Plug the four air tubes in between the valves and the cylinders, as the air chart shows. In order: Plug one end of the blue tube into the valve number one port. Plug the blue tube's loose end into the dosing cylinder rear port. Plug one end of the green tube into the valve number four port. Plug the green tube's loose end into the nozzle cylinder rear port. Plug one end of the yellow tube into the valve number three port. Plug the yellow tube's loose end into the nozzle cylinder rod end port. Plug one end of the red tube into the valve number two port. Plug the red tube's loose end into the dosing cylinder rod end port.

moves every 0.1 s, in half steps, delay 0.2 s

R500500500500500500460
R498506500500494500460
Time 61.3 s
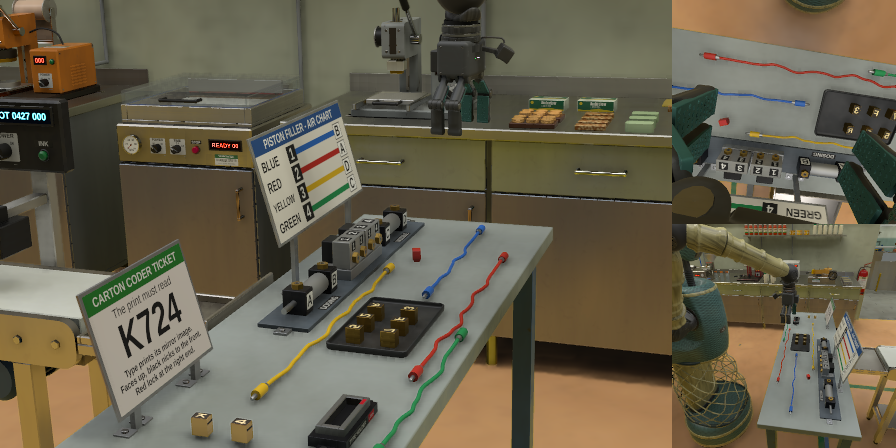C516 R549582691500600499452500412112e655479728

R494516498500484500460
R490530497500474500460
R488540495500466500463
R486544495500464500500
R486544495500462500500e468532526
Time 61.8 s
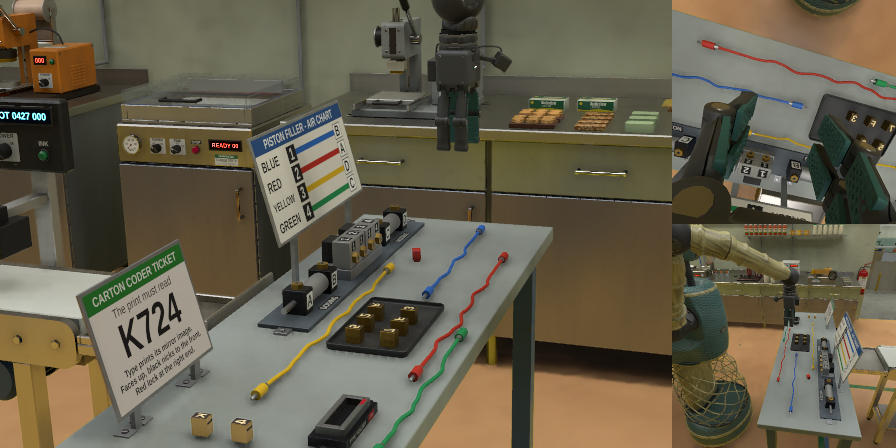C516 R548588690501600499469500405047e650483731

R486544495500462500500e468534526
R488544495500464500500e471532522
R488542495500464500500e471532520
R488540495500462502500e473532520
R488540495500462502500e473532518
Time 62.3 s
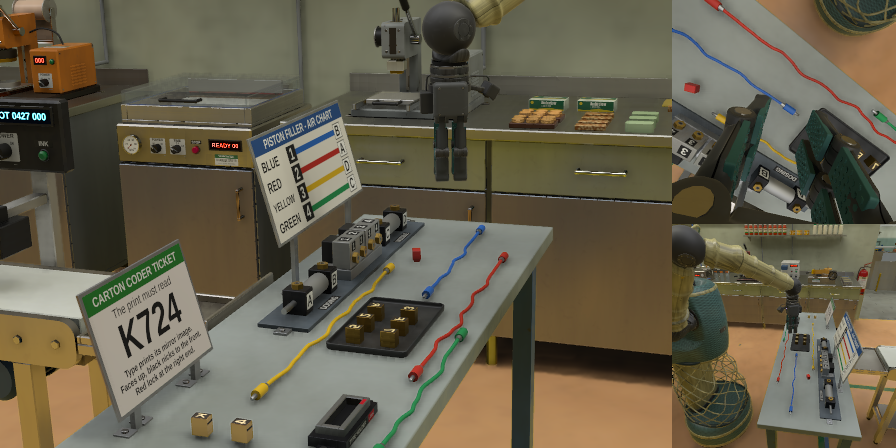C516 R544601689501600500505499400036e642492737

R488540495500464500500e471532518
R488540495500464500500e473532516
R488540495500462500500e475532517
R490538497500462500500e477532517
R490536497500464502500e479530517
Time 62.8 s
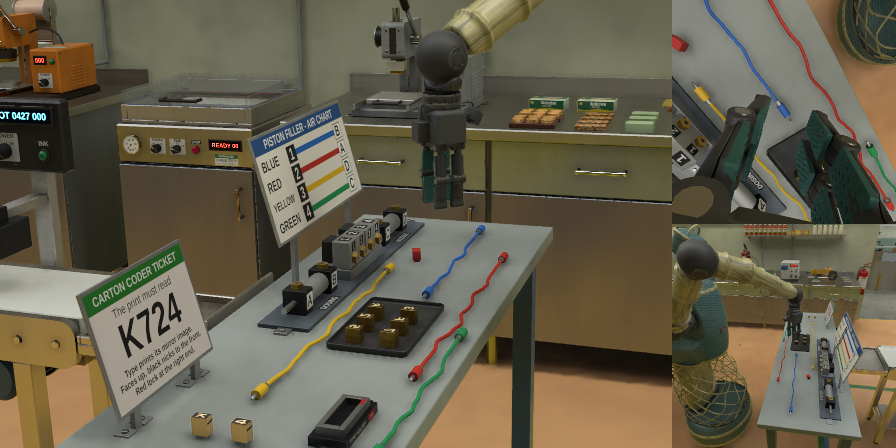C516 R541612688501600500540499408036e634501742

R492536498500464502500e479532515
R492534498500464500500e479532515
R490534497500464500500e479532513
R490534497500462500500e479532513
R492536496500462500500e481534513
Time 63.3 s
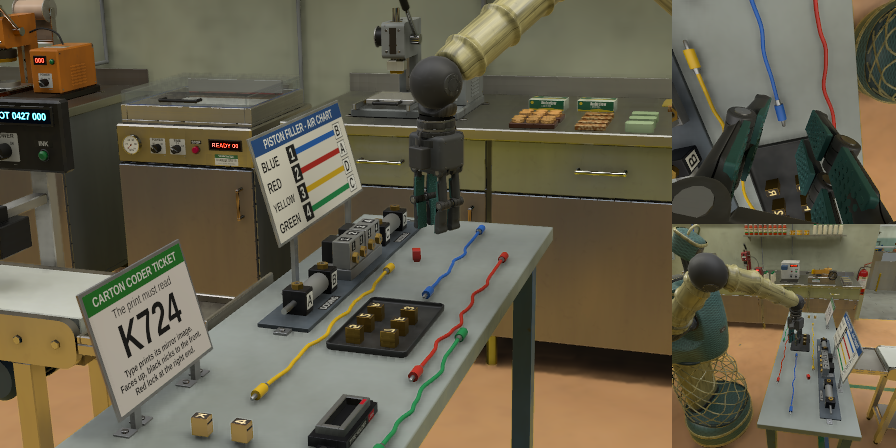C516 R538622687500600500570499428036e628510746

R494538498500464502500e481534513
R494542498500464502500e481534513
R494546498500464500500e479536511
R494544498500470500500e479534509
R496536500500480500500e486524505
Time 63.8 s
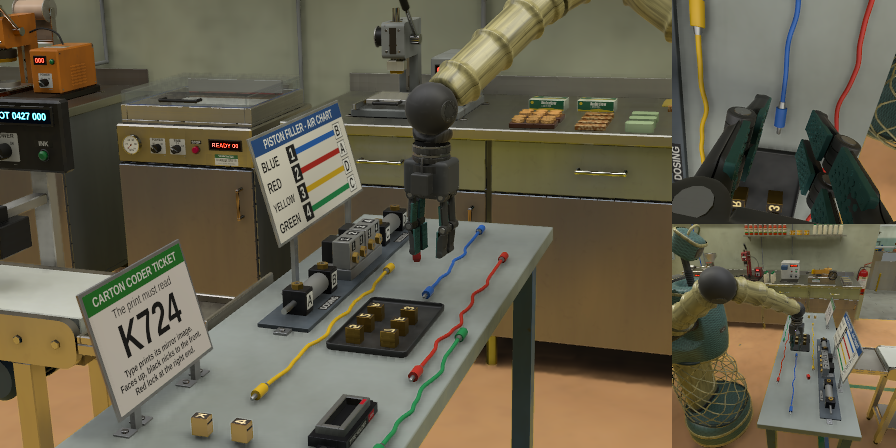C516 R536634687500600500590500457036e622520750

R500524500500490500500e492514504
Re496506502
hold
hold
R500502500500500500492
